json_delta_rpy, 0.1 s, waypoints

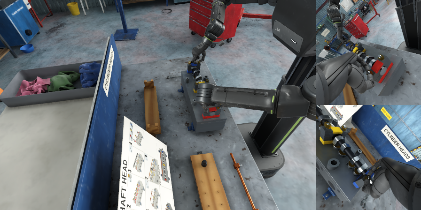R 445 -178 178, -2 -1 -100, 97 24 -2, 3, tips 15 28 90, 15 50 92, 6 38 53, -8 35 48, -18 34 43. L 500 178 180, 0 1 -100, 32 95 1, 3, tips 15 -28 90, 16 -49 91, 5 -38 53, -8 -34 48, -18 -34 43. Base. Camera 710 674 773, 0 -68 -73, -99 9 -9

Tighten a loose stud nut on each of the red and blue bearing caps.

{"right": {"position": {"x": 0.6, "y": 0.7, "z": 1.5}, "rotation": {"roll": 0.4, "pitch": -1.1, "yaw": -5.7}, "grip": 0.00, "thumb": {"thumb_x": 0.8, "thumb_y": 6.9, "thumb_z": -2.8}, "index": {"index_x": 2.0, "index_y": -10.3, "index_z": -5.8}, "middle": {"middle_x": 0.0, "middle_y": -0.6, "middle_z": 0.5}, "ring": {"ring_x": 0.0, "ring_y": 0.4, "ring_z": -0.4}, "little": {"little_x": 0.4, "little_y": -0.5, "little_z": 0.1}}, "left": {"position": {"x": -0.4, "y": -0.4, "z": 0.5}, "rotation": {"roll": -0.6, "pitch": 0.3, "yaw": -5.2}, "grip": 0.00, "thumb": {"thumb_x": 1.0, "thumb_y": -7.6, "thumb_z": -3.2}, "index": {"index_x": 1.4, "index_y": 9.1, "index_z": -4.7}, "middle": {"middle_x": 0.0, "middle_y": 0.9, "middle_z": 0.8}, "ring": {"ring_x": 0.1, "ring_y": 0.0, "ring_z": 0.0}, "little": {"little_x": 0.5, "little_y": 0.4, "little_z": -0.1}}, "base": {"forward": 0.2, "left": 0.1, "turn_left": 0.0}}
